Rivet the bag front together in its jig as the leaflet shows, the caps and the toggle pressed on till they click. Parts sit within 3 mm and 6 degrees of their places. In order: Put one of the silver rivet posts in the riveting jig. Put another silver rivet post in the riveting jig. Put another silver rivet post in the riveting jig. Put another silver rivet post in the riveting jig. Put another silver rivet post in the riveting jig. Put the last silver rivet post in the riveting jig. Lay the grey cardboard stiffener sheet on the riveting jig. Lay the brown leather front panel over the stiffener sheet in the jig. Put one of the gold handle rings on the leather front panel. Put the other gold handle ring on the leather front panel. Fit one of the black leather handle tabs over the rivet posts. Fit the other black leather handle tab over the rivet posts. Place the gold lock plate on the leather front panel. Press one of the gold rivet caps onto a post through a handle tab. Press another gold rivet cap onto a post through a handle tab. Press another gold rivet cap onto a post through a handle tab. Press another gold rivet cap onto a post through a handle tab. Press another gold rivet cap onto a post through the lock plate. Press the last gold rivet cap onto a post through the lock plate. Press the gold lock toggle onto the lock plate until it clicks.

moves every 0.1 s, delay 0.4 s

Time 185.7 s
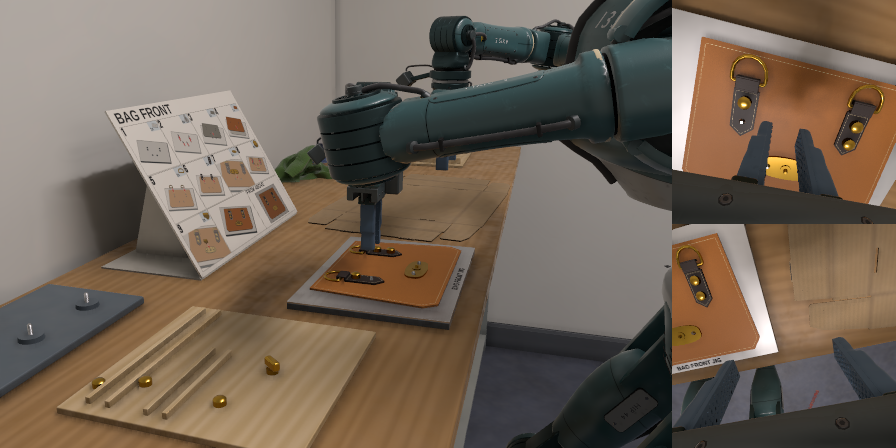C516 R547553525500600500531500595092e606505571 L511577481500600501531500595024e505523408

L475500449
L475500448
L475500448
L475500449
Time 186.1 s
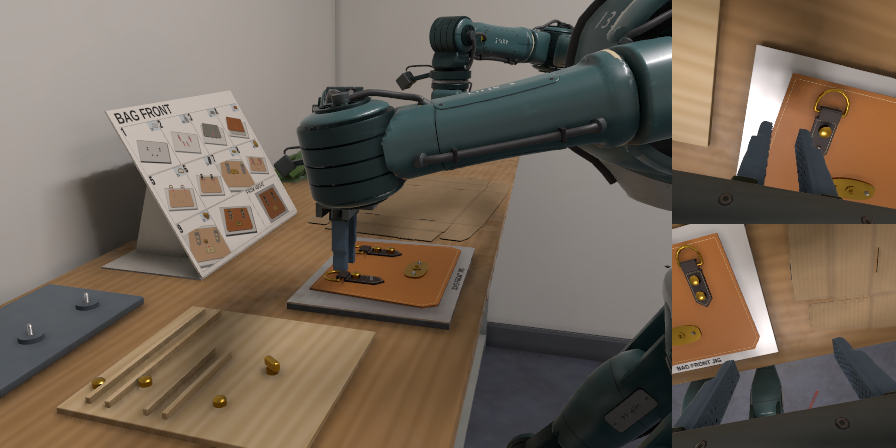C516 R547554525500600500531500595092e606505571 L500577459500600501531499595024e501523386

L476500450e512492460
L475500448e514490461
L475500448
L475500450
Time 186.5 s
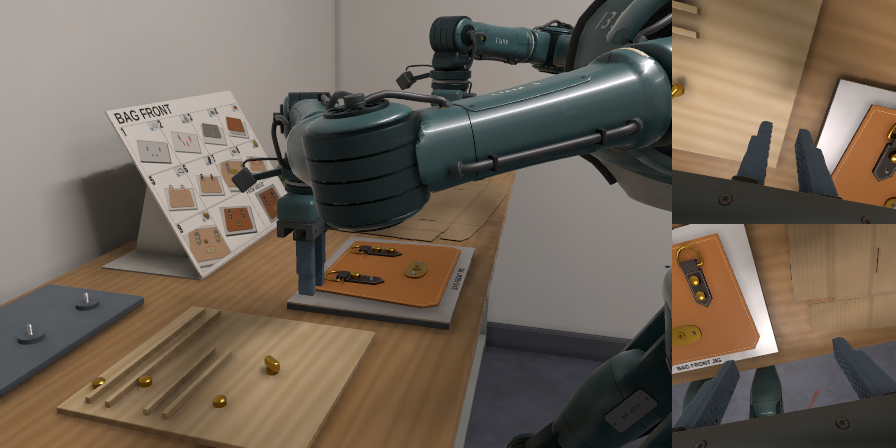C516 R547553525500600500531500595092e606505571 L489577437500600501531499595024e503522365

L476500451
L477501453
L482504460
L485507468
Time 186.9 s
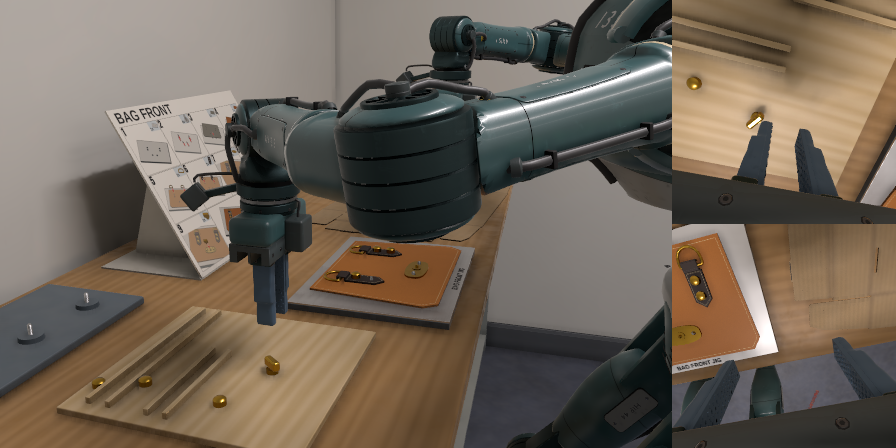C516 R547553525500600500531500595092e606505571 L478577416500600501531499595024e509519349

L490511480499500500500
L495513491
L499510498
L500504500
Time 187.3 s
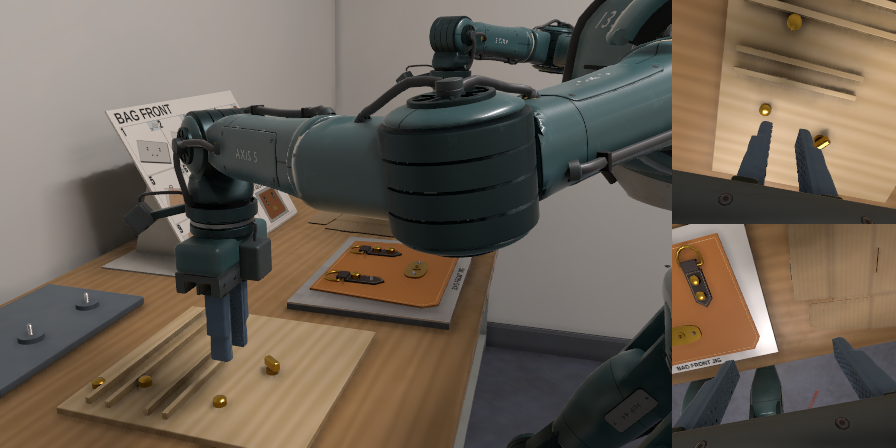C516 R547553525500600500531500595092e606505571 L469578397500600501531499595024e515518338

hold
hold
L500507500
L501514501
